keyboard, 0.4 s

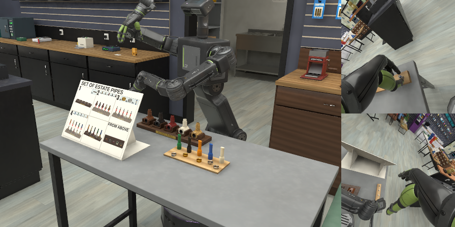R -207 194 1715, 0 100 0, -83 0 -55, 96, tips 15 -12 123, 21 106 124, 4 106 125, -13 107 122, -28 104 102. L -236 600 1796, -1 100 0, 93 1 -36, 6, tips 15 -32 124, 15 -62 125, 6 -43 74, -10 -41 65, -21 -39 59. Base. Camera 642, 0 34 94, 100 -1 0

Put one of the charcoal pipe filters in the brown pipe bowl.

L> x6 thumb 0 -2 1 index 0 1 1 middle 0 0 2 ring 0 -1 2 little 0 0 2
